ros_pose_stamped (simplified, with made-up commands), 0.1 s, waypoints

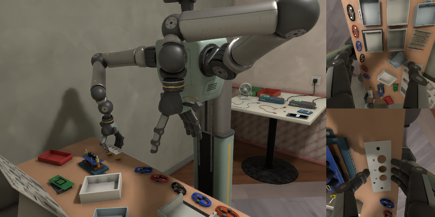R 346 -301 66, -4 -1 -100, -99 -14 4, 49, tips 0 -35 145, 23 32 146, 0 32 147, -23 32 146. L 415 322 349, 1 1 -100, 100 0 1, 126, tips 0 76 145, 23 -74 147, 0 -74 147, -23 -74 147. Base. Camera 812 806 645, -57 -77 -30, -79 61 -5
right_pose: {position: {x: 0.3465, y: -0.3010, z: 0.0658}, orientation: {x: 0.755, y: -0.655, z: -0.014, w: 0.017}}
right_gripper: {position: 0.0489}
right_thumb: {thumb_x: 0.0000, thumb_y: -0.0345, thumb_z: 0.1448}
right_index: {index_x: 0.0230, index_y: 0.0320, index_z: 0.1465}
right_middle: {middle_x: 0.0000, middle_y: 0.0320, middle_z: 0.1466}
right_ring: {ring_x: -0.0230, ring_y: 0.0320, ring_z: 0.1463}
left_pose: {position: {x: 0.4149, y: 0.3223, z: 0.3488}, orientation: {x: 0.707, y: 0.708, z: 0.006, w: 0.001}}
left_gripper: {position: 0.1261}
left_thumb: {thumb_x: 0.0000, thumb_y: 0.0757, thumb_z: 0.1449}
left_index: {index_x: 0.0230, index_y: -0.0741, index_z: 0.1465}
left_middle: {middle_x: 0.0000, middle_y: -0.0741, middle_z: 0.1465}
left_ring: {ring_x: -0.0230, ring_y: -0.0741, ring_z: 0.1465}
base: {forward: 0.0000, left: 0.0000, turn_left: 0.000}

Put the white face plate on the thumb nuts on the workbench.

right_pose: {position: {x: 0.3455, y: -0.3008, z: 0.0421}, orientation: {x: 0.755, y: -0.656, z: -0.010, w: 0.017}}
right_gripper: {position: 0.0343}
right_thumb: {thumb_x: 0.0000, thumb_y: -0.0290, thumb_z: 0.1438}
right_index: {index_x: 0.0230, index_y: 0.0292, index_z: 0.1459}
right_middle: {middle_x: 0.0000, middle_y: 0.0294, middle_z: 0.1458}
right_ring: {ring_x: -0.0230, ring_y: 0.0298, ring_z: 0.1461}
left_pose: {position: {x: 0.4149, y: 0.3225, z: 0.3487}, orientation: {x: 0.707, y: 0.708, z: 0.005, w: 0.002}}
base: {forward: 0.0002, left: 0.0002, turn_left: 0.001}
